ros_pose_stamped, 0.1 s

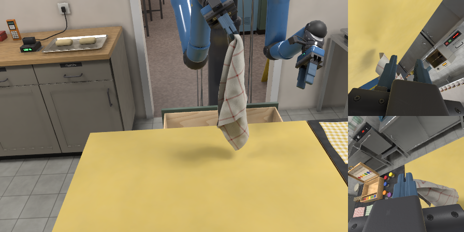R 602 -67 1250, 85 31 -44, 7 -88 -47, 2. L 513 204 1025, 75 -35 -56, 65 27 71, 34. Base. Camera 1492 -210 1547, -84 -4 -54, -1 100 -7
right_pose: {position: {x: 0.6021, y: -0.0673, z: 1.2501}, orientation: {x: -0.843, y: 0.088, z: -0.478, w: 0.232}}
right_gripper: {position: 0.0025}
left_pose: {position: {x: 0.5126, y: 0.2035, z: 1.0248}, orientation: {x: 0.589, y: 0.658, z: 0.138, w: 0.449}}
left_gripper: {position: 0.0344}
base: {forward: 0.0000, left: 0.0000, turn_left: 0.000}

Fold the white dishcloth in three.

right_pose: {position: {x: 0.6021, y: -0.0672, z: 1.2503}, orientation: {x: -0.843, y: 0.088, z: -0.478, w: 0.232}}
right_gripper: {position: 0.0044}
